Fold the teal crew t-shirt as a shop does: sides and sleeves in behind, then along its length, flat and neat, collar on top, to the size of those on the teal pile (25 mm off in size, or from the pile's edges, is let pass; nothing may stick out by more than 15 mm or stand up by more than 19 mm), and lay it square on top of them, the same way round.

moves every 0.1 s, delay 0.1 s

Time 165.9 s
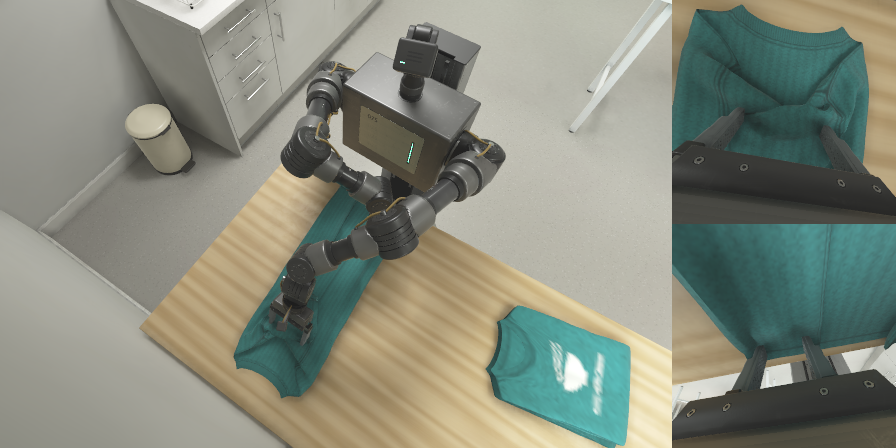C563 R546790403523590536416500555050e480690399 L461789309476590463417501556105e531698346

hold
R500501498 L500498499500499500497
R500497498499500500497 L500493499
R498490499 L500486499500500501496e505495495
R496484501499500500500 L501480500500500501497e509494492
R492480503499500501500 L504475499e510492491
R489480504498500501500 L506474499e510489493
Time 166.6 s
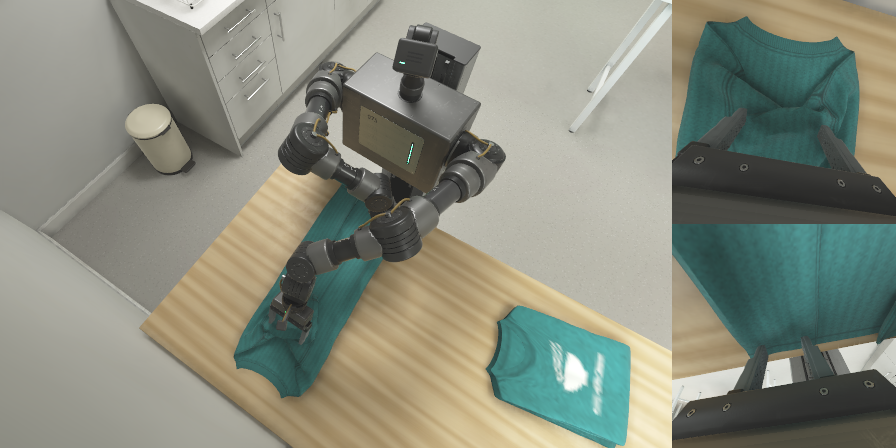C563 R545786403523591535416501555047e479687400 L461783308476590463417500555099e533696344

R485482505 L507474498e512487493
R481485506 L508475498500499500496e511485495
R477488507500500501500 L510476498e512482496
R473490508499500501500 L512476498501499500497
R470493510 L515478497
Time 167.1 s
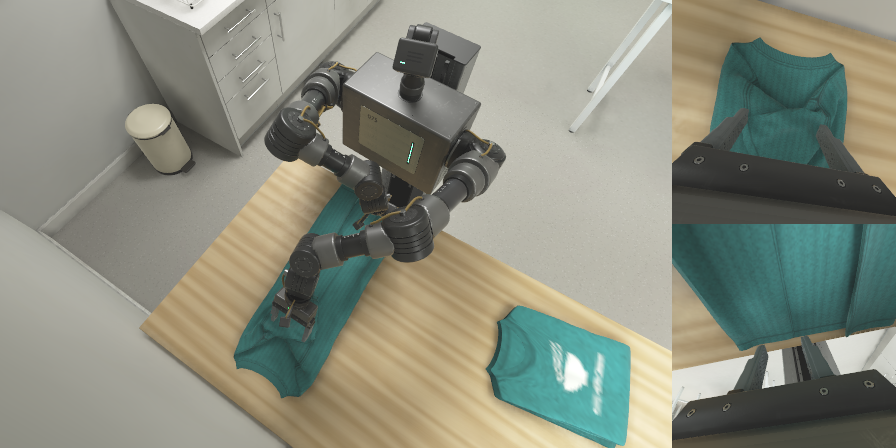C563 R536778405522592533416500555047e471680404 L465771307476590463416500555092e538689341

R467495511499500501497 L516478496
R465498511499500501497 L516480496
R465500511 L516482497
R472501509e480495513 L513487498
R481501507 L509492498500500500497
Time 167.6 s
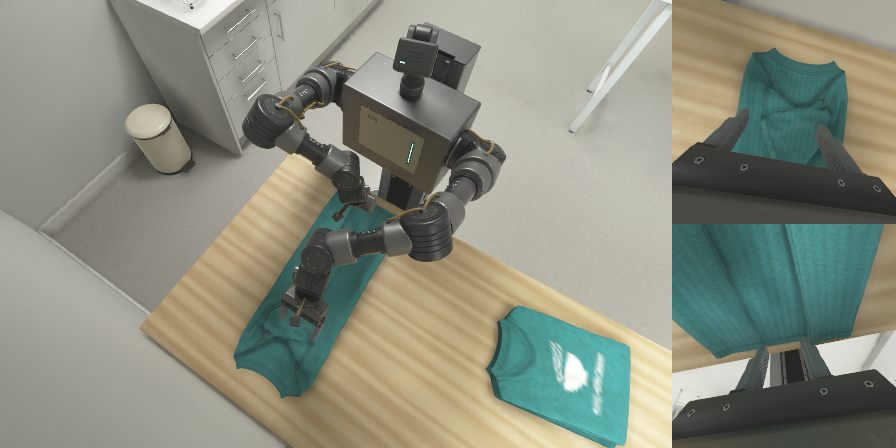C563 R519776411521593531416501555044e456675413 L473761306476590464416500554092e548680338

R490501503 L505496498
L502498499
hold
hold
hold
hold
